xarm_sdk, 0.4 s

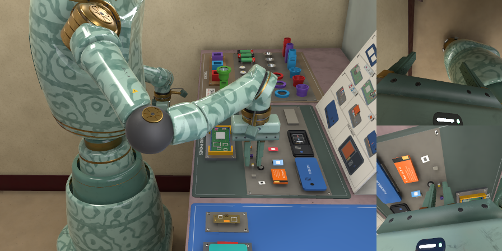R 466 -300 824, -1 -1 -100, -100 -3 1, 17. L 169 309 570, -1 -1 -100, 1 -100 1, 110. Base. Camera 366 -1147 1433, -6 86 -51, 100 5 -4
right.set_servo_cartesian([466.4, -299.9, 824.2, 179.4, -0.4, -88.0])
right.set_gripper_position(135)
left.set_servo_cartesian([169.3, 308.8, 570.3, 179.6, 0.4, 0.7])
left.set_gripper_position(850)
base.move(0.0, 0.0, 0.0)

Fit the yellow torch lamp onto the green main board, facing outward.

right.set_servo_cartesian([466.7, -300.0, 823.8, 179.5, -0.4, -88.0])
right.set_gripper_position(50)
left.set_servo_cartesian([169.3, 308.9, 570.2, 179.6, 0.4, 0.7])
